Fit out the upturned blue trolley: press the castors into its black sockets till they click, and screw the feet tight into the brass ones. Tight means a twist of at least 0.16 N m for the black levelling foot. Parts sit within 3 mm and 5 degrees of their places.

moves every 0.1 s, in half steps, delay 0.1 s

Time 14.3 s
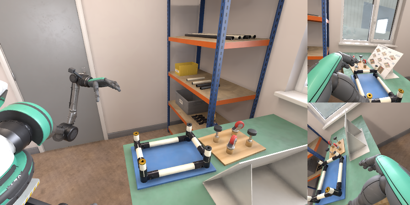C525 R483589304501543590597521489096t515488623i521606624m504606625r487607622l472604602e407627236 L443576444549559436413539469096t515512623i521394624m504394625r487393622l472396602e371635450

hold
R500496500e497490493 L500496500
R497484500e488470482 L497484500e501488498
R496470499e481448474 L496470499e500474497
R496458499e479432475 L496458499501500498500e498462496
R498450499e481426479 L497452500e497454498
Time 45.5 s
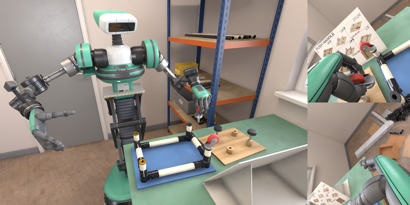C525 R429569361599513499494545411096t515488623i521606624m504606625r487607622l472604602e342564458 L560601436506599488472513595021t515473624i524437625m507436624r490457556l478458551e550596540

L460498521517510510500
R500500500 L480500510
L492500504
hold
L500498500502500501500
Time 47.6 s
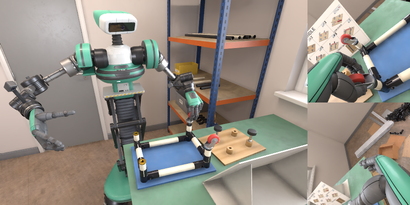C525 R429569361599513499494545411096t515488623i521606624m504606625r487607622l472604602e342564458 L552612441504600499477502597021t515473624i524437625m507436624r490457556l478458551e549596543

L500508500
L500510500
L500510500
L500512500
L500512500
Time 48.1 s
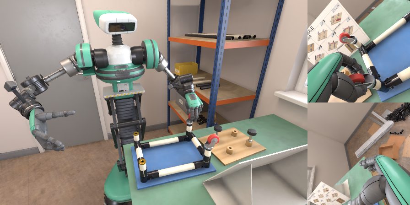C525 R429569361599513499494545411096t515488623i521606624m504606625r487607622l472604602e342564458 L552615441504600499477502597021t515473624i524437625m507436624r490457556l478458551e548596544

L500510500
L501512498i497512496
L501518498
L501522498
L501526498
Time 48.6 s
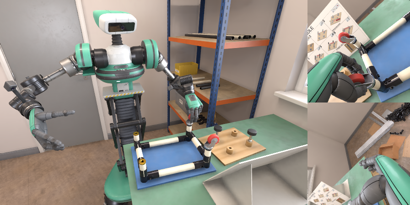C525 R429569362599513499494545411096t515488623i521606624m504606625r487607622l472604602e342564458 L552616441505600498477503597021t515473624i523437625m507437624r490457556l478458551e548597544

L501530498
L501532498t503473491i499513496
L500536500
L500540500
L501544498
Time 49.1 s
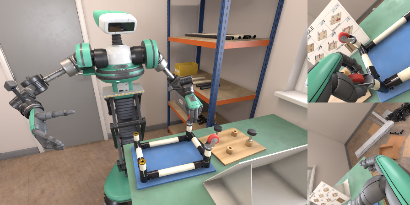C525 R429569362599513499494545411096t515488623i521606624m504606625r487607622l472604602e342564458 L552617441505600497477504597021t515474624i524438625m507438623r490457555l478458551e547597545

L504502495500500500500
hold
hold
hold
hold
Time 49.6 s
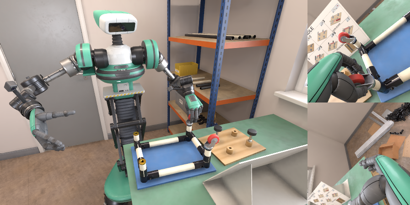C525 R429569362599513499494545411096t515488623i521606624m504606625r487607622l472604602e342564458 L552617440505600498477504597021t515476624i524439625m507439623r490457555l478458551e547597545

hold
L502498497m499508497
L502492497t502472491i498510496m499507497
L502488497t502473492
L502484497t502474492i498509497
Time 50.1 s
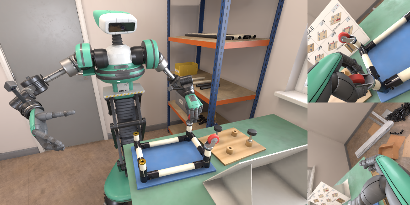C525 R429569361599513499494545411096t515488623i521606624m504606625r487607622l472604602e342564458 L552616441505600498477503597022t515475624i524439625m507439624r490457555l478458551e547597545

L502482497t502475492m499507497
Lt502476493
Lt501478494i499509497m499507497
Lt501479494i499508497m500506497
L501486498t501485496i499506498m500504498
L501490498t500495499i499502499m500502499
